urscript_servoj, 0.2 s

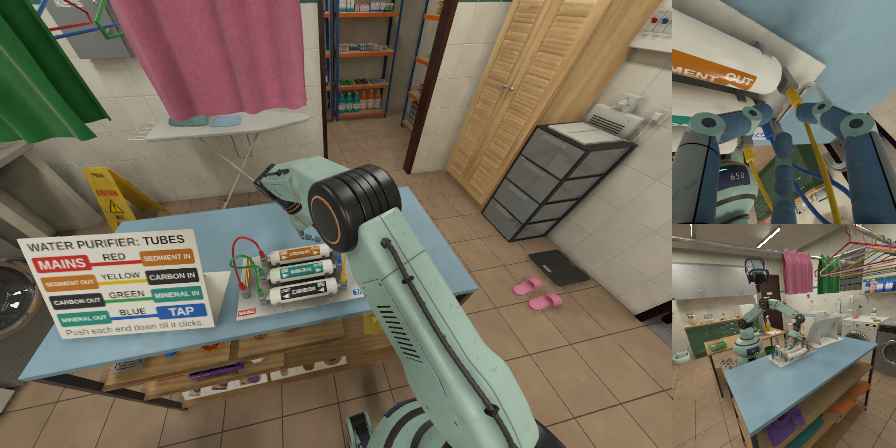R joints -24 47 67 -27 79 123, 546 138 120, -8 -48 -87, 4 -87 48, 26, tips 0 -21 146, 18 11 147, -18 10 146. Torso joints 294. Base. Head -12 46. Camera 50 194 687, 68 -14 -72, -20 -98 0
servoj([-0.4247, 0.8163, 1.1688, -0.4767, 1.3825, 2.1467])
rq_move(208)
set_thumb([0.000, -0.021, 0.146])
set_index([0.018, 0.011, 0.147])
set_middle([-0.018, 0.010, 0.146])
set_torso([0.294])
set_base([0.000, 0.000, 0.0000])
set_head([-0.2014, 0.7998])

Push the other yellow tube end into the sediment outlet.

servoj([-0.4567, 0.8421, 1.0944, -0.4645, 1.4396, 2.1516])
set_thumb([0.000, -0.021, 0.147])
set_index([0.018, 0.011, 0.146])
set_middle([-0.019, 0.011, 0.147])
